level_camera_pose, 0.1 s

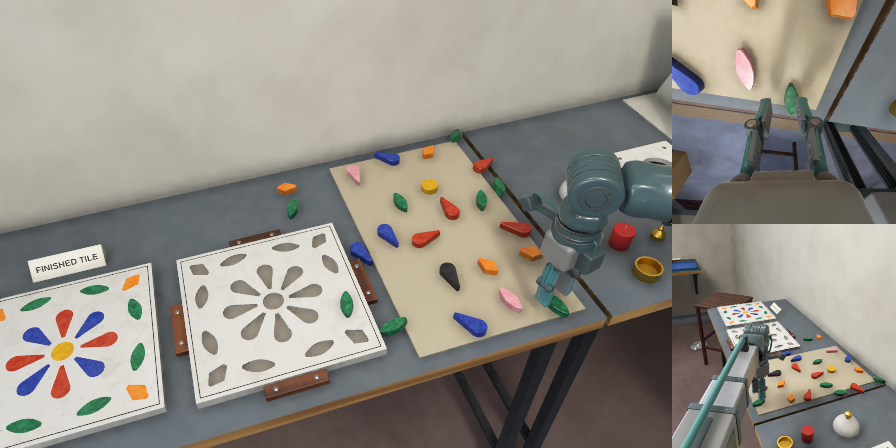R 325 728 575, 0 100 0, 87 0 49, 32. Base. Camera 780, -3 70 71, 100 4 0
R581682394500600500587500549032 B500500500

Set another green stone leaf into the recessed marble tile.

R584683394500600500587500550032
